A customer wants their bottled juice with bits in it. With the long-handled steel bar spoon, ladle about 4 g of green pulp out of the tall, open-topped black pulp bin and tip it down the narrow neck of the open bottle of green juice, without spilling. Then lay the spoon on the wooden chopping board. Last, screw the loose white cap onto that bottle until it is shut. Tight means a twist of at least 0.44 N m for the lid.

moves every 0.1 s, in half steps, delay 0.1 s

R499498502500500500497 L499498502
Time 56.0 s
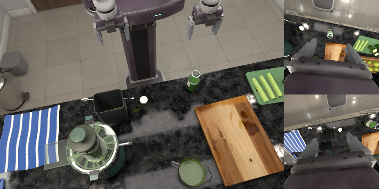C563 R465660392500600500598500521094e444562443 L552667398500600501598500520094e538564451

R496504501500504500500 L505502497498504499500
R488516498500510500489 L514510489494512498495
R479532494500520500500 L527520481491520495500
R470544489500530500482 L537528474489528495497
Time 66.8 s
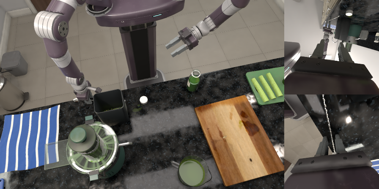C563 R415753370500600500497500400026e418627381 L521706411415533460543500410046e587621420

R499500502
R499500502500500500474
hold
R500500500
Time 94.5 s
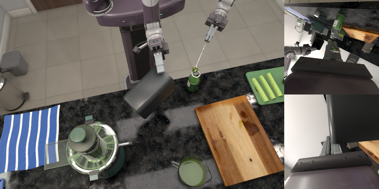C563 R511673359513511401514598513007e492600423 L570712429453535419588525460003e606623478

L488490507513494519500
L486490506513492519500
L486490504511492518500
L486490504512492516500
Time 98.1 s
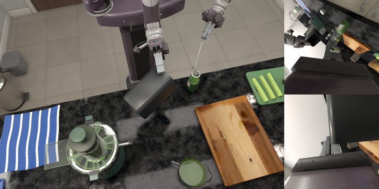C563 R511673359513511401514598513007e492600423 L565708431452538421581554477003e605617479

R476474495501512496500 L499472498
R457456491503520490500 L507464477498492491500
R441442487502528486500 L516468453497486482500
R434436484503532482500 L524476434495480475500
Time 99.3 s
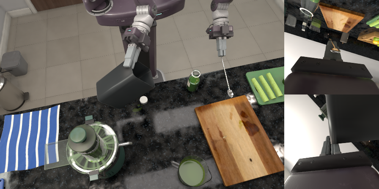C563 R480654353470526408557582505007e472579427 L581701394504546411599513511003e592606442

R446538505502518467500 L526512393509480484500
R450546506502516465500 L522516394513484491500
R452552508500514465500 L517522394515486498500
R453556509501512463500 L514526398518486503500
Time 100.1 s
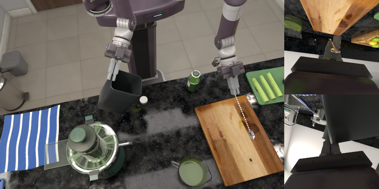C563 R460677354473546415591542493007e465584420 L590712350524564427595501532003e567607411

R450576500504500459500 L511530401519490506500
R448572493505494462500 L506532425513492504500
R444566485508488465500 L503536449510494503500
R441552474509480471500 L497544482
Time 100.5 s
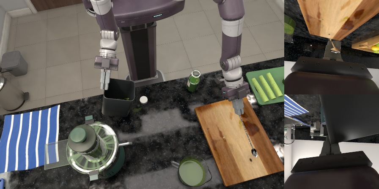C563 R449693352488554417599516496007e455593411 L593720331526573437593500538003e563616403

R440538463507472477500 L494552507
R445530460503470484500 L492556520
R454526465501472490500 L492556519
R471530479501482496500 L492562519
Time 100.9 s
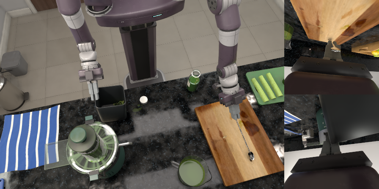C563 R438702344512558419599502516007e434600403 L592730332527573437592500539004e563625400

R490534493 L495558515
R499530502 L498548514
R503520503 L499534510
R501508502500500500500 L498518508
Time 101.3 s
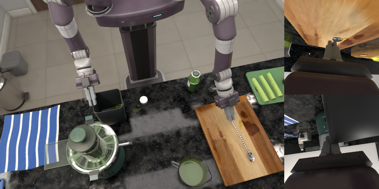C563 R435708342516558420598501521007e427607399 L591741335526574438592500539004e563634399

hold
hold
R499500502 L499498502
hold
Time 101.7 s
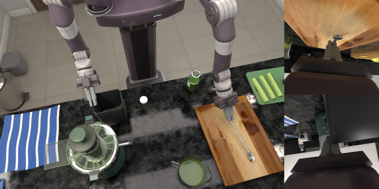C563 R435709342517558420598501521007e427608399 L590743335526574438592500539003e563636399

hold
L499502502
L499506502501500502500
L499510502
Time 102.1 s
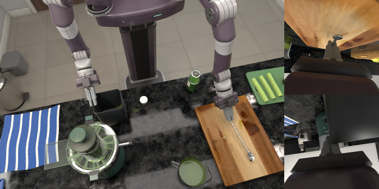C563 R435709342517558420598501521007e427608398 L590743335526574438592500539003e563637399

L501512502
L501512502
L499510502
L499510502
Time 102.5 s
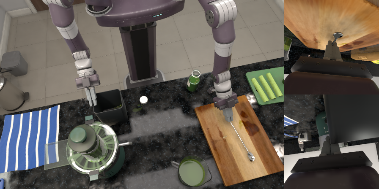C563 R435709342517558420598501521007e427608398 L590746335526574438592501539003e564639399

L499510502
L499512502
L499512502
L499510502
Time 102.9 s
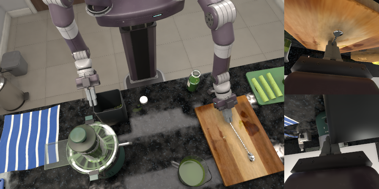C563 R435709342517558420598501521007e427608398 L590748335526574438592500539003e564641399

L499512502
R499498502499500502500 L499498502
hold
hold
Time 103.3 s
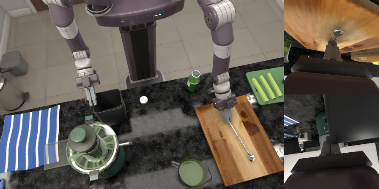C563 R435709342516558420598501521007e427608398 L590748335526574438592500539003e564642399

hold
hold
hold
R501498502501500498521 L499498502500500500513
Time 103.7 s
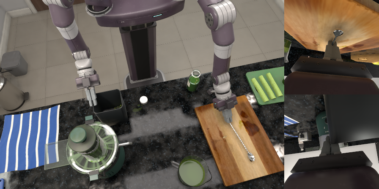C563 R435709342516558420598501521007e427608399 L590748335526574438592500539003e564642399

L499498502502500501500
hold
R499498502
hold
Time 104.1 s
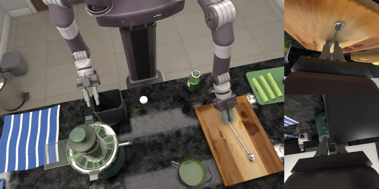C563 R435709342517558420598500521028e427608398 L590748335525575439592500539016e564641399

hold
hold
R499488502 L501490504500500500503
R499476502500500500505 L500476506500500500507
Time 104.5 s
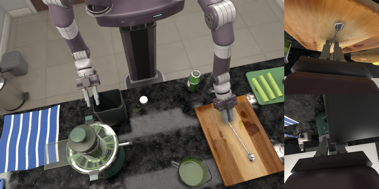C563 R435709342517558420598500521028e427608399 L590748335525575439592500539016e564641399

R505452504502500501500 L500458513
R512434508506500502504 L500446521498502499507
R533440516517500507500 L506446542494506498500
R555462527527498514504 L514454565490510497507
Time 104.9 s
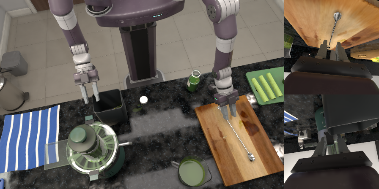C563 R437699343516560422598501520037e429599403 L590739338525574438593500538030e564633400

R571478534532496518500 L520462585487514496500
R578488538533494516504 L522466594485516495507
R578494538531488514500 L518468599483516495500
R574498539529480513500 L511468602483518495510
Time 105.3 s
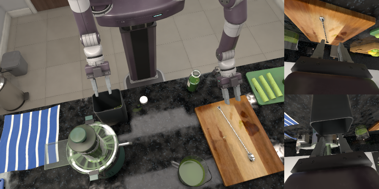C563 R452695350510578438597507524045e442587411 L594731355520567429596501528044e573624407

R570502538528474512500 L499470602483522495500
R571506536526472510506 L484474602482526497511
R573514536527472508500 L464480600484530497500
R573520535527474506500 L450486591484532499500
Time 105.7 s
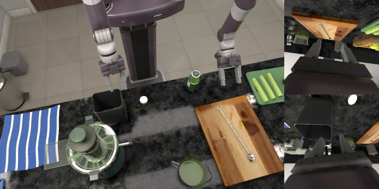C563 R467696357512589456590509543051e450583414 L593725376510557419599501512065e586622421

R551518526519482506500 L459492561489522501500
L480498525496510501500
R503504503
R498502501501500498500
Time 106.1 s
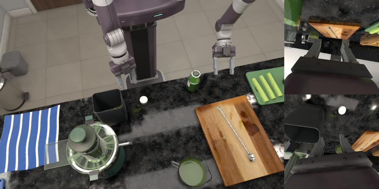C563 R475698361512594467585507552051e456583410 L586724386499552415600501500065e593624432

Re511490470
Re508488473
hold
R500500500500500500504 L498498501498500499511
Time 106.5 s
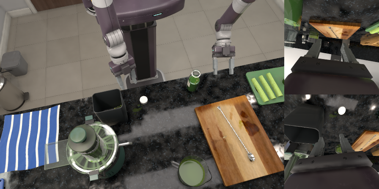C563 R475698361513594467585506552051e457582408 L586724386499552415600501499065e594624432

R505510506504498501500 L486500512498504499500
R514514510508494502500 L474496524496510499500
R523520515511492503500 L467496532496514499500
R521522513511492505500 L465498533496514501500
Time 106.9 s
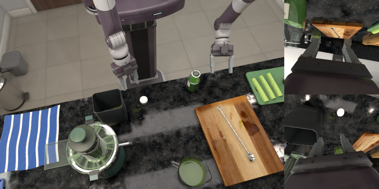C563 R477701362512595471584506555055e459582405 L583724389495551414600500495076e595625433

R519524512512492508504 L465498533496516501509
R526544516519490508500 L454500542494520500500
R535572521526488510503 L442500554494524500503
R532596520530490511500 L448498549494522500500
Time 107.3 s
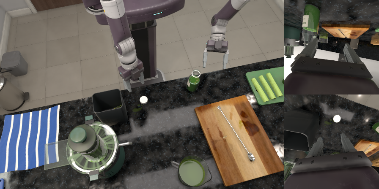C563 R483709365508598483580504560062e465587400 L574724397484547413598500482088e598628440

R520600516528492512500 L463498533496516501500
R509600511518496510500 L478498516498508501500
R502592507508498502500 L489498507
R499568504 L495498503
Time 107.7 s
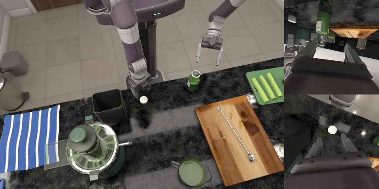C563 R488730368500600501576500564062e474605390 L568724402476545414596500473088e601631446

R497542503
R498520501498500499500
hold
hold
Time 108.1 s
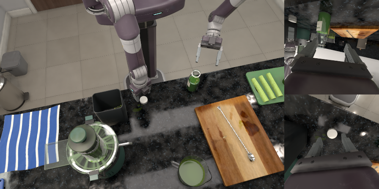C563 R488738368501600501576499565062e476615387 L568724403476545414596500473088e601631447

hold
hold
hold
R498512501
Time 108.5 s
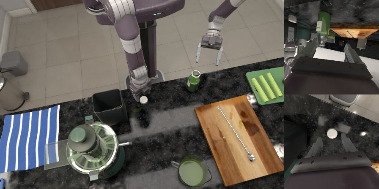C563 R488738368501600500576499565062e476615387 L568724403476545414596500473088e601631447

R499526502500498500496
R501544502
R501554502
R499550504
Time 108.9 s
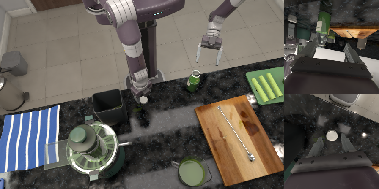C563 R488745368500600501576499565058e477620385 L568724403476545414596500473088e601631447

R497538503
R498518501
R498504501498500499497
R499498502498500499497
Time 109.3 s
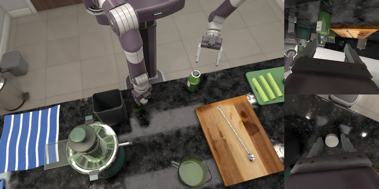C563 R488752368500600501576499565058e478628384 L568724403476545414596500473088e601631447

R499498502500500500460
R498498501500500500460
R498498499500500500490
R498498501500500500490
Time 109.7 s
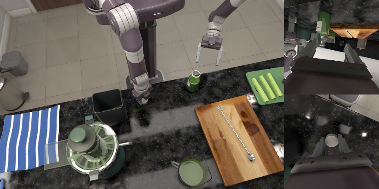C563 R488752368500600500576500565041e478628384 L568724403476545414596500473088e601631447

R498498501500500500490
hold
hold
hold
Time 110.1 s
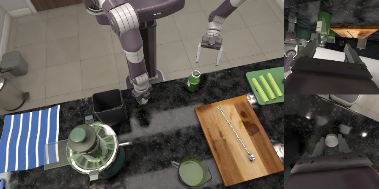C563 R488752368500600500576500565041e478628384 L568724403476545414596500473088e601631447

hold
R498486501 L490504499
R499468502 L478514497
R503442503 L461528492
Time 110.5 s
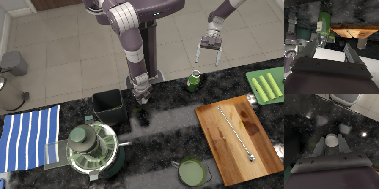C563 R488750368500600500576500565041e478627384 L567725402476545414596500473088e601632446

R509420505500496500500 L450538487498502499497
R524406509500490500500 L448540478
R541402517500484500500 L454538472
R556414523502476501500 L467532463
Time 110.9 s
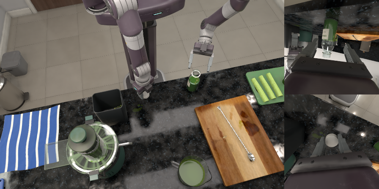C563 R492733369500600499573500569041e478613389 L558732398475544414596500472085e597641438

R567426527502468501500 L476528455500498500496
R571442528502464501500 L481524451
R569456527501462498500 L483522451
R569462527501460498500 L487516461500500500500
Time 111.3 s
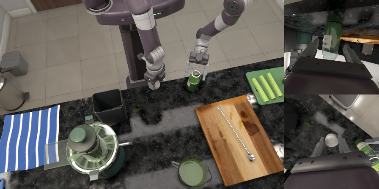C563 R506719375500600500555500583041e484601398 L553739389476544414596500473081e587648425

R569464527501460498500 L489510474500500500485
R569464527500460500500 L493504488
R569468527500460500500 L497498497500500500490
R570474525500460500500
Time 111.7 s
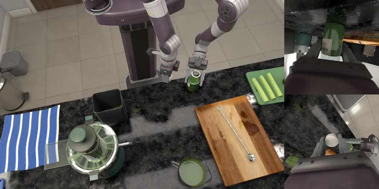C563 R521712380500600500529500596041e490598406 L552741384475544414596500473059e581650418

R567482527501462498500 L499498502500500500492
R567488527501460498500
R565494526501460498500 L498498501499500498490
R565498526500462500500
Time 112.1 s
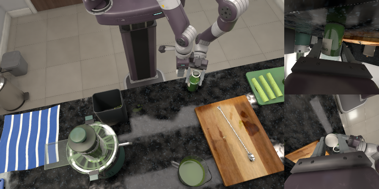C563 R536708385500600500500500600041e496600411 L552741384475544414596501473059e581650418

R565500526500464500500 L498498501500500500500
R552500522501470498500
R533500514501472498500
R515500507501446498500
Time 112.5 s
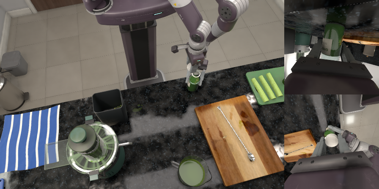C563 R548709390500600500476500597041e502605415 L552741384475544414596501473058e581650418

R503498503499412498500
R498498501498394499500
R498498501498390499500
R498498501500390500500
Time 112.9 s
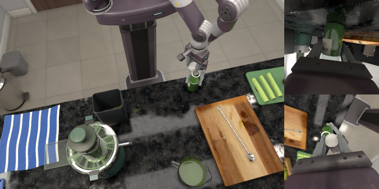C563 R549709390500600500424500565041e503606416 L552741384475544414596500473058e581650418

R498498501500388500500
R498498501498388499500
R497498503498390499500
R497498503500390500500
